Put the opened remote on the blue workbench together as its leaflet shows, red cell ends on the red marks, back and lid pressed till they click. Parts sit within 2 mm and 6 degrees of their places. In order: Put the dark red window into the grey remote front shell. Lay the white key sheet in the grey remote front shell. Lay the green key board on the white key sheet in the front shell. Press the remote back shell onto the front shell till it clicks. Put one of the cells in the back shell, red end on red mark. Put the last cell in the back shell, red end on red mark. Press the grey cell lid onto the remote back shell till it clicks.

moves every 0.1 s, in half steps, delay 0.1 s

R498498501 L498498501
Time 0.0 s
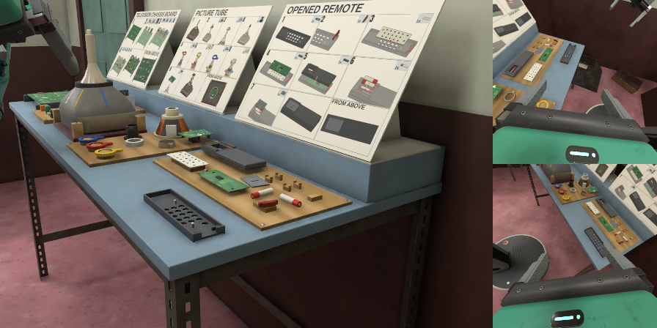C517 R437515372503563578594472519110e383538278 L400515469559558444429504430110e323551544

hold
R499500503
R501500506501502502500
R503500512501502506500e514504506
R505502515502502508500e519506511
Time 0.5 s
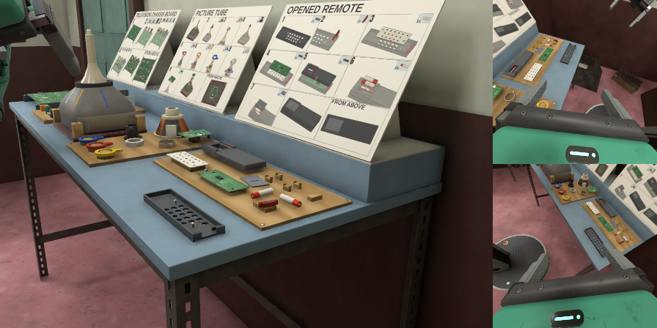C517 R437516373503562578594473518110e384538279 L400515469559558444429504430110e323551544

R508504521502504508500e521506512
R510506524501506511500e523504511
R511506528501506511500e529504515
R514506533502506513500e533504517
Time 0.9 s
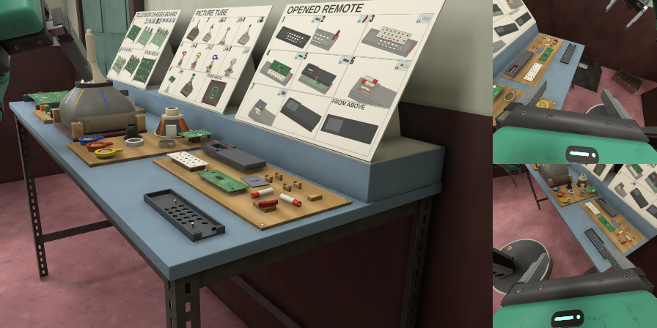C517 R440517378500562579597480515110e389539281 L400515469559558444429504430110e323551544

R514508538501506515500e538504519
R516510541500508518500e541502520
R515510544498508519500e545500523
R517512548498508519500e545498524
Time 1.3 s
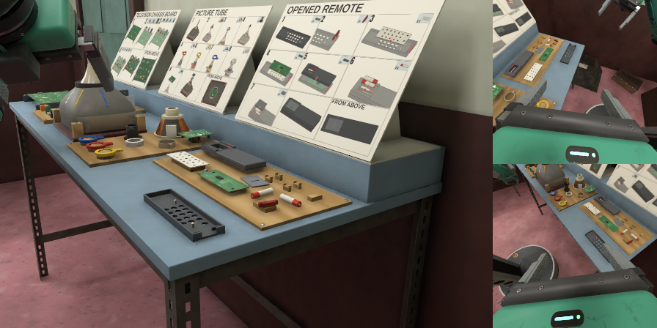C517 R443519386496561579599492511110e398539286 L400515469559558444429504430110e323551544

R517512552495510518500e548496525
R516514555494510519500
R516516555494512519500
R516518555492512520500e552486528
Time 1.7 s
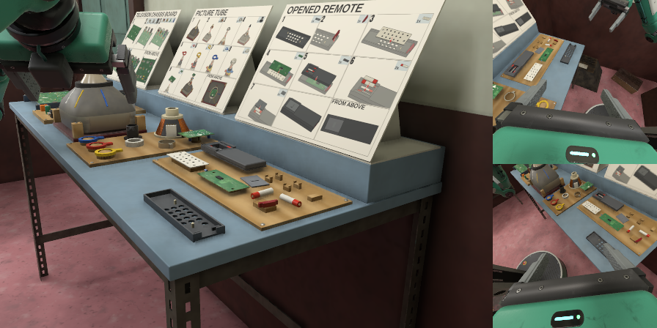C517 R447522397492564577600507504110e408538291 L400515469559558444429504430110e323551544

R516518555489514519500e554480529
R516520555486514518500e554474529
R517522552486516516500e554470529
R517524548483518515500e553464527
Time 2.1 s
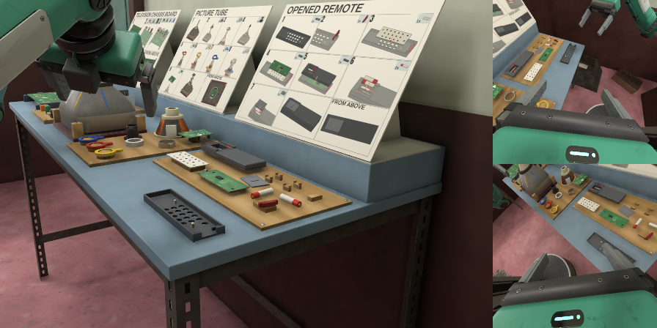C517 R451527409490569572598521494110e420532297 L400515469559558444429504430110e323551544

R518526542482520513500e549466527
R521526539481522512500e548458525
R523530533480522510500e545456524
R526530525481524507500e542452522
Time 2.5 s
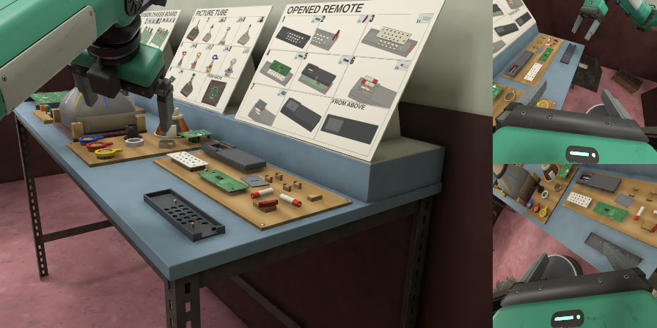C517 R455533418493577563593528476110e430524303 L400515469559558444429504430110e323551544

R528530520481526507500e537450517
R530528512480526505500e536448518
R534526506481526503500e531448518
R537526498481528498500e528448515
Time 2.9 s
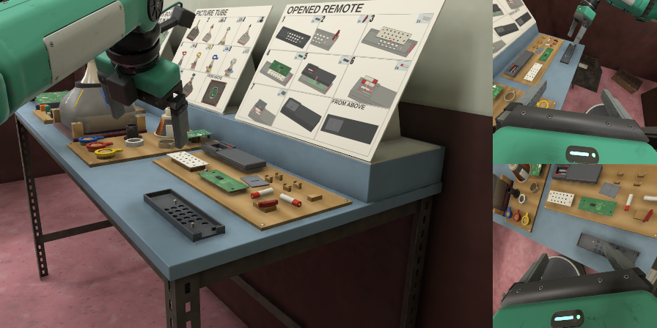C517 R462540422499585552585528456110e437513307 L400515469559558444429504430110e323551544

R538524490481530498500e524448513
R541522484483530497500e520448508
R544518481485528496500e517448507 L497498499
R543516474486526494500e513454509
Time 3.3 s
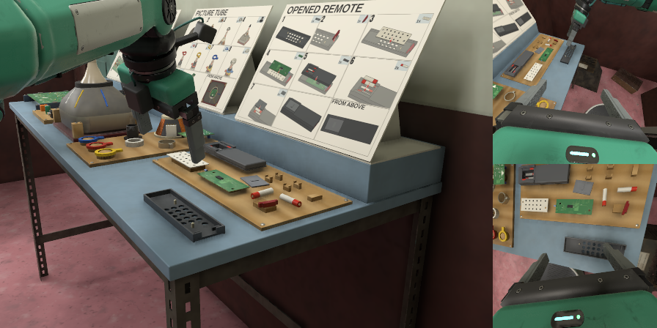C517 R471546420510591540574520436110e441502308 L400515470559558444429504430110e323551544

R542512473488526493500e511458508
R540510469488526493500e509456505
R540508467490524494500e508460507
R538504468490522494500e505460502
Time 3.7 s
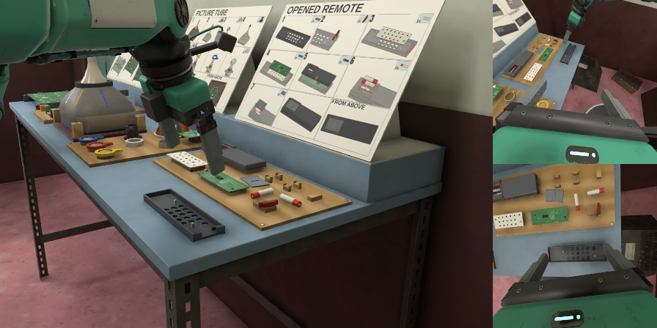C517 R480549414520594528561511421110e443493309 L400515469559558444429504430110e323551544

R535502467492520493500e504468503
R530500470494518492500e503470501
R525498474495516494500e502476504 Le497500499
R523498478496514495500e504482503
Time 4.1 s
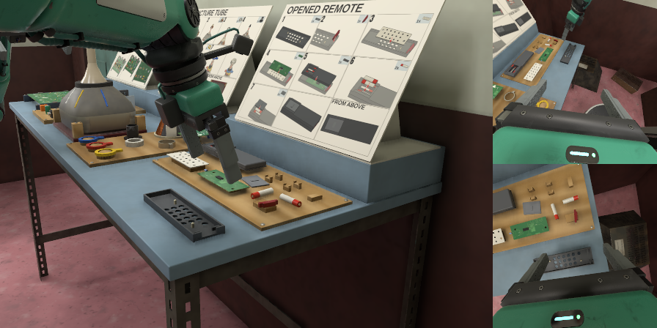C517 R487550408528594520549504413110e443486309 L400515469559558444429504430110e324552544

R517498480496510495500e501486502
R511500486496508497500e501492502
R506498490e501494502
R503498496499502498500e502494504
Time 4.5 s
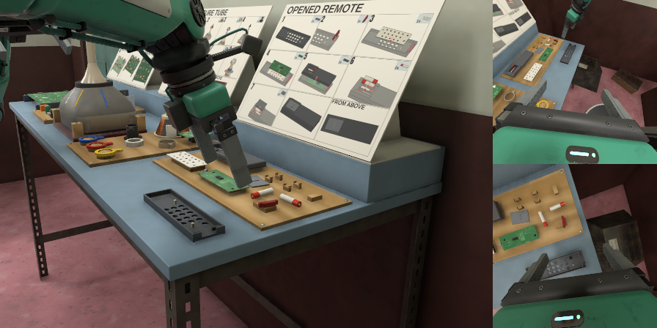C517 R491550404531594515543501410110e443484309 L400515469559558444429504430110e323551544

hold
R496496502
hold
hold
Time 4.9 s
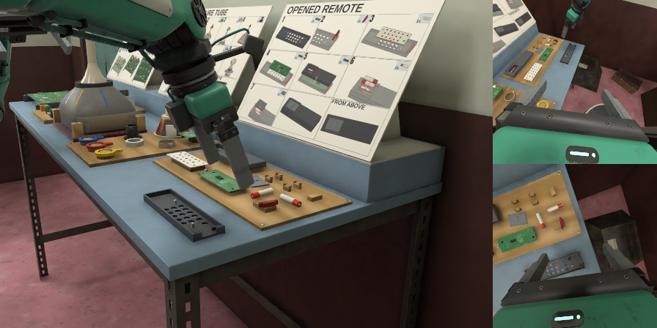C517 R492550404532594515542500409110e443483309 L400515469559558444429504430110e323551544

hold
hold
R496496500
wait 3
R505502506500500500460
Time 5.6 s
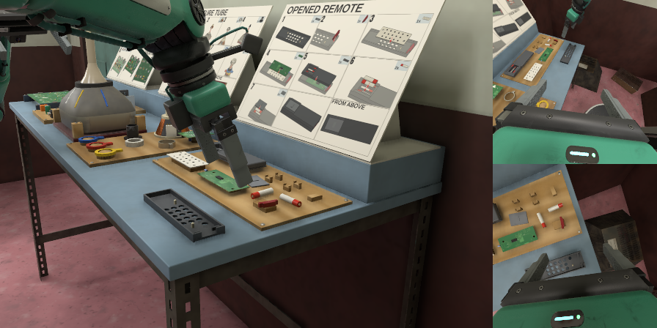C517 R491550404532594515542500409110e443483309 L400515469559558444429504430110e323551544

R513506514500500500460
R527514527500500500460
R542520540500500500460
R551526549500498500462
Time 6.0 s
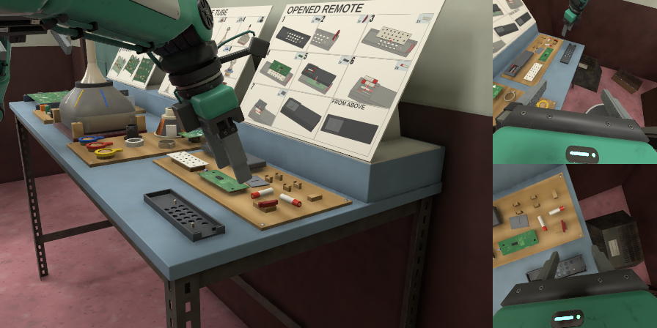C517 R496552408532594515542500409047e447485315 L400515469559558444429504430110e323551544

R552530550
R544530541
R532530529
R517522516
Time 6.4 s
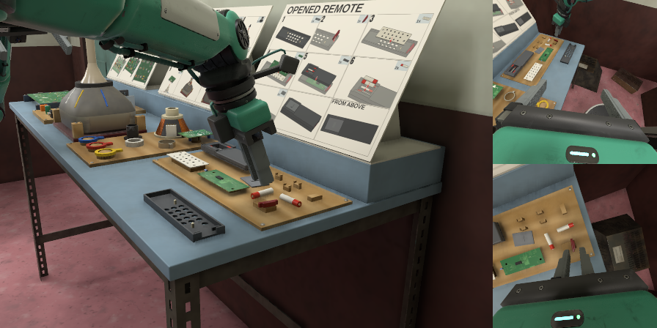C517 R506559417531594515543500410019e451488326 L400515470559558444429504430110e323551544

R506514508
R502506504
hold
hold
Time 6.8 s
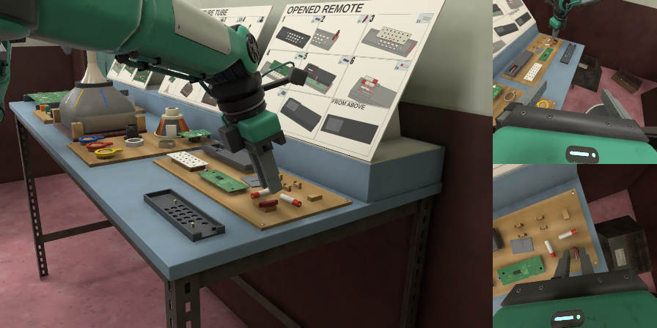C517 R508562419531594515543500410019e452489328 L400515469559558444429504430110e323551544

hold
R499500498
R499506498
R499512498
R497516499499498498500
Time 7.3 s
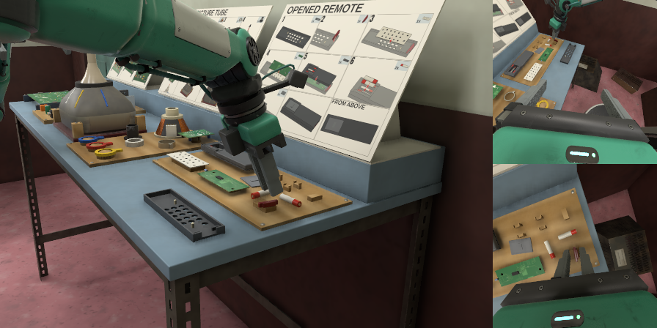C517 R508563419531594515543500410019e452490328 L400515469559558444429504430110e323551544

R497516499e502500508
R498514501e502502508 Le497500499
R500508500
hold
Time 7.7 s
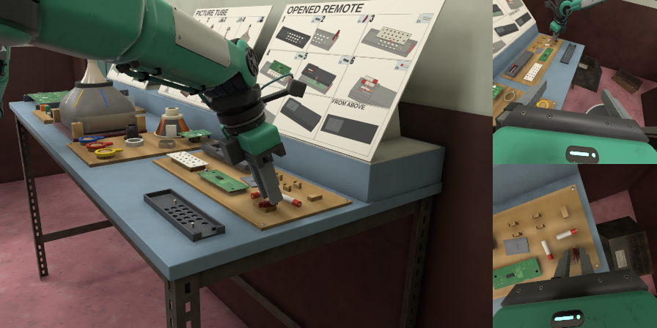C517 R508567419532594515544500410019e452491329 L400515469559558444429504430110e323551544

R499498498
R497498499500500500487
hold
hold
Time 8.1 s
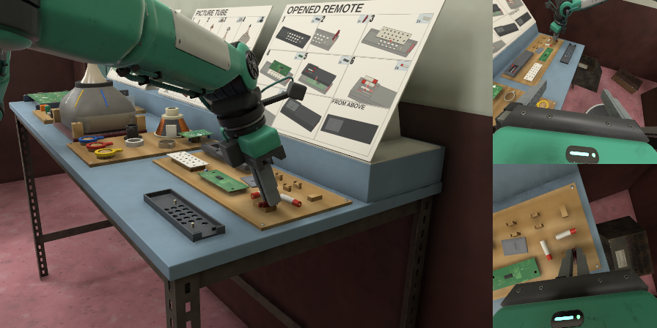C517 R508567419532594515544500410008e452491329 L400515469559558444429504430110e323551544

hold
R498496501500500500497
R497492499
R499484498
R499474498
R498470501
